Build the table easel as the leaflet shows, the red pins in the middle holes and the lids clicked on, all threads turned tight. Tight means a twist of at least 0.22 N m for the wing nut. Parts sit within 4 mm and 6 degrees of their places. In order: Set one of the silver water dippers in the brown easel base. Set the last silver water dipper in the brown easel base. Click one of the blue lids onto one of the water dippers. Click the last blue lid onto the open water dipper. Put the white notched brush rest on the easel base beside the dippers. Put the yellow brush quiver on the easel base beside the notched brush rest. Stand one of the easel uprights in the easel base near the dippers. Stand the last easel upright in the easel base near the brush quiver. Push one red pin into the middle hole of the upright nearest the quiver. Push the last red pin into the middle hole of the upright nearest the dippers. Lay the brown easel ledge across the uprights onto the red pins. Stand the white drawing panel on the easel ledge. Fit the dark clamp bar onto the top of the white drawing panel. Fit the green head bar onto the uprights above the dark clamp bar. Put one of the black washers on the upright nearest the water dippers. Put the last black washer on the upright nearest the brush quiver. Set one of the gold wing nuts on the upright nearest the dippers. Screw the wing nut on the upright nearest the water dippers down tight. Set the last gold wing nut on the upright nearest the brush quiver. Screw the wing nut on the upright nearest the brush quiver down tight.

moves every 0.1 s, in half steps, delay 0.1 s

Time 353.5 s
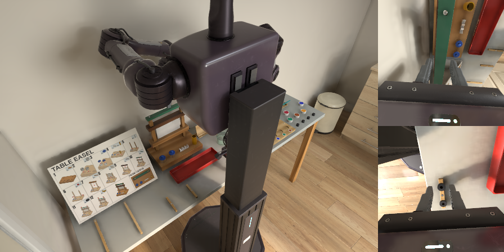C541 R539756449500600500442500581032e582644503 L458682500487599491559500419036e428579453

R499512497
hold
hold
R501498498500500500468
hold
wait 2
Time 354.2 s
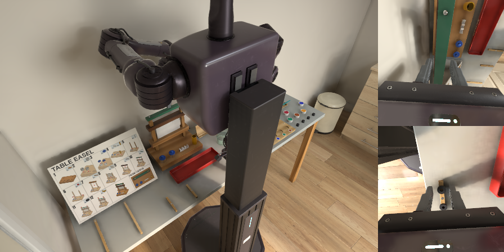C541 R539757449500600499442500581021e582644503 L458682500487599491559500419036e428579453

hold
hold
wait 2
R499484497 L517500457500496500500e499476496
R499470497 L533504416500492500500e482474483
R501466498 L535508398502490501500e470494477
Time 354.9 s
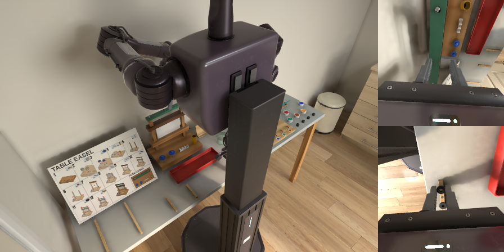C541 R539755449500600499442501581017e582644503 L461682494487599491560500420036e428577453

R501468498 L526514399503486499500e470508477
R499480497 L508524403503482499500
L490536408503476499500
L472546414503472499500e447548452
L462552419503470499500e447546446
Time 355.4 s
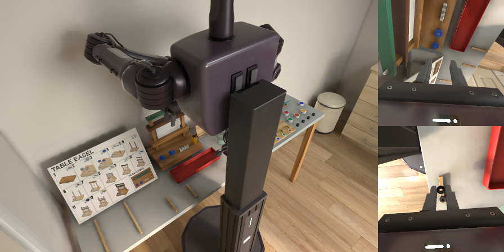C541 R539749450500600500442500582017e585641505 L463689468489599492573502432036e419579445

L460554421504470499500
L462554421504470499500
L462554421503470499500e454542425
L461552423503470499500e452560399
L459552422503470499500e461568381
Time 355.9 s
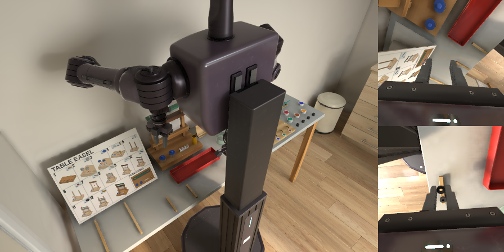C541 R539750449500600499442500581017e585641505 L451706445493599492591503459036e402595421

L460554421503470499500e472558374
L459554422504470499500e484542376
L461548428504472501500e493528385
L477528456502482501500e501516430
L494508485
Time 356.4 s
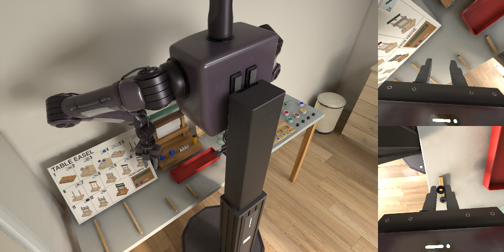C541 R539749449500600500442500581017e585642505 L441719426495600492598504483036e398605394

hold
hold
hold
hold
R503500497 L503498499
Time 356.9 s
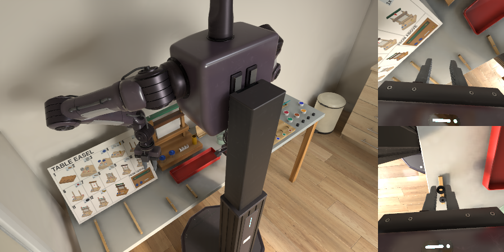C541 R539750449500600499442501582017e585642505 L441719426495600493599504484036e398606391

L504500501
hold
hold
L503498499
hold
B500504500
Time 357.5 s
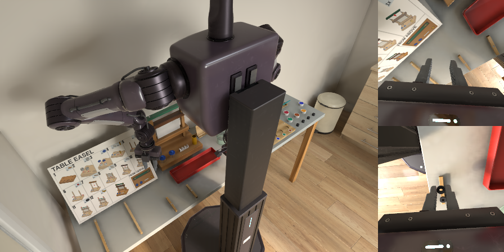C541 R539750449500600500442501581017e585642505 L441719426495600493599504484036e398606391

B499515500
B498528499
B498536499
B498536500
B498526500
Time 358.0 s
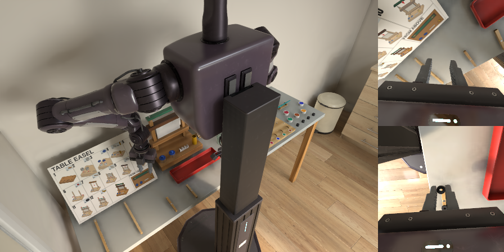C541 R529750441500600500442500582017e574642495 L431719419495600493599504483036e387606382

B499511500
hold
hold
hold
hold
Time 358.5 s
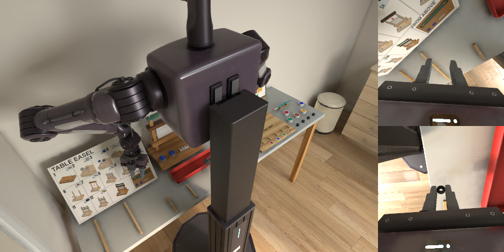C541 R527750439500600499442501582017e572641494 L429719417495600493598504483036e385606381

hold
hold
hold
hold
hold
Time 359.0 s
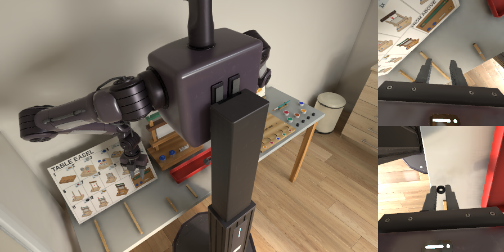C541 R525750438500600500442500582017e572642494 L427719415495600493599503483036e384606380

R475470512
R442442522
R428432526
R428432526
R431432527
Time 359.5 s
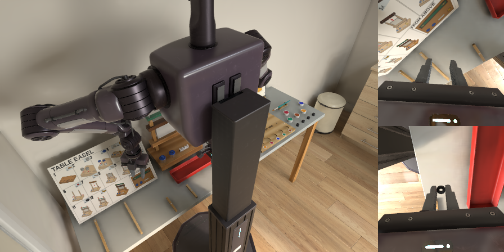C541 R513738443500600499442501582017e570643493 L428719416495600493599504483036e384606381

R435432528
R435434528e431520497
R432434525e400494533
R437440523e380456565
R445446523e387430571
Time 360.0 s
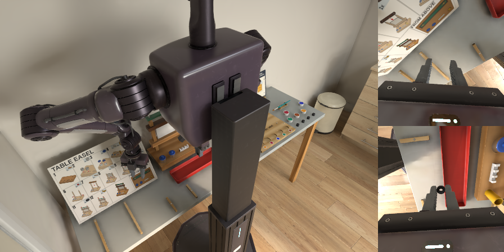C541 R496721450499600499442500582017e556645494 L428719415495600493599504483036e384606381

R447444524e401422559
R443438525500500500500e410418547
R438434525e416412536
R434432526e423408526
R433432528e432402519
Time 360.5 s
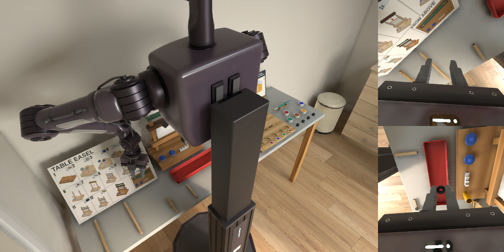C541 R479704457500600500442500582017e529624509 L428719415495600493599503483036e384606380

R433434528e437398510
R432438532e446398503
R431444540e456398498
R430454550e463404490
R429464558e467416484
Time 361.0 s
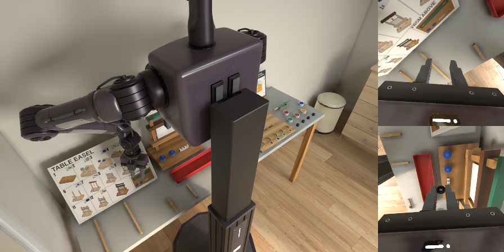C541 R459687466500600500442500582017e512596511 L428719415495600493599503483036e384606380

R431474565e472446482
R434480568e478474484
R446484560
R463490540 L503498499
R483494519
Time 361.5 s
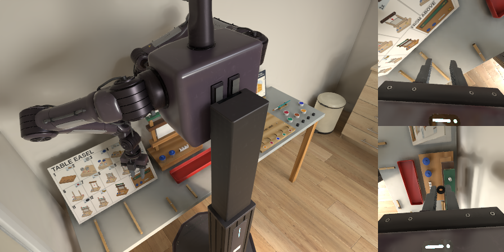C541 R440680484500600499442501581017e505583507 L428719415495600493599503483036e384606380

hold
R504498501
hold
R503500499
hold
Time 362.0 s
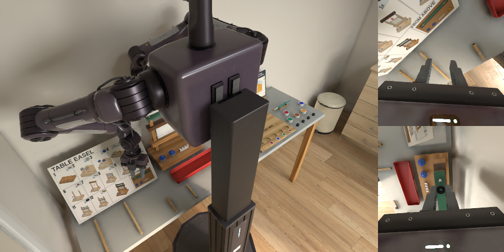C541 R438679487500600500442500581017e504582506 L428719415495600493599504483036e384606380

hold
R501506496
R498514493
R496518492
R498516493503500499500
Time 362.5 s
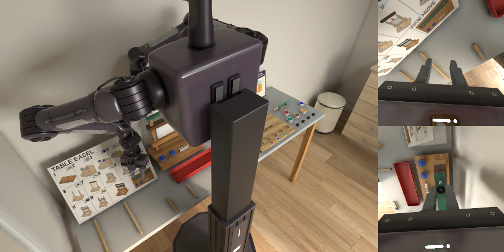C541 R437682485500600499442500581017e502584505 L428719415495600493599504483036e384606380

R501508496
R503502499
hold
hold
hold
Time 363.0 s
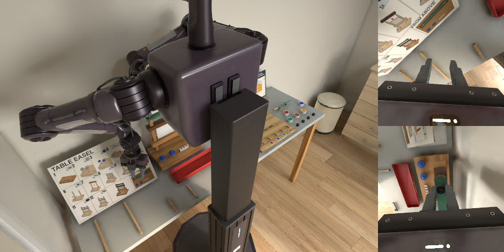C541 R436684485501600501442500581017e501585504 L428719415495600493599503483036e384606380

hold
R503500499
R503502499498500499500
R504506499
R504508499
R504510499
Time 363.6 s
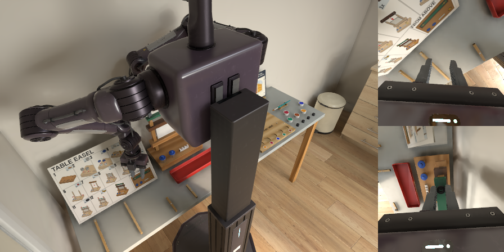C541 R436685485501600500442501581017e501586504 L428719415495600493599503483036e384606380

R503510499
R503506499
hold
hold
hold
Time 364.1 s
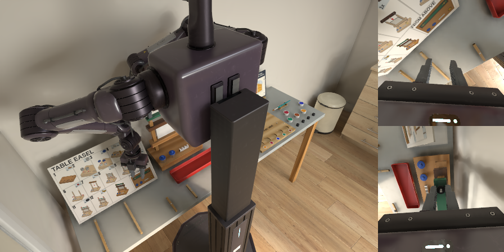C541 R436687485501600500442501581017e501587504 L428719415495600493599503483036e384606380

hold
hold
R504496501
hold
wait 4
R503504499
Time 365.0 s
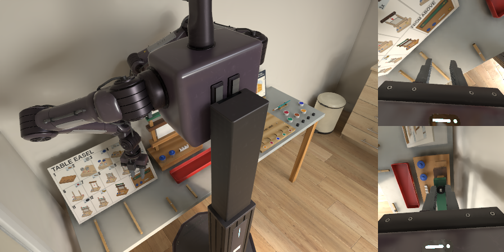C541 R436687485501600500442501582017e501587504 L428719415495600493599503483036e384606380

R503508499
R504506499
R504502499
hold
hold
R504498499500500500511
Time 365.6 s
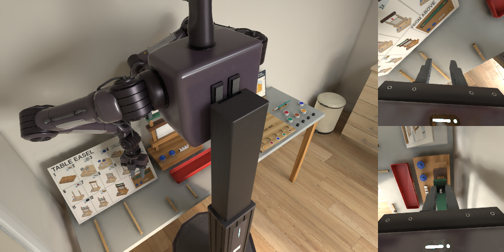C541 R436688485501600500442501581017e501587504 L428719415495600493599503483036e384606380

hold
hold
hold
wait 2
R503496499
R503478499
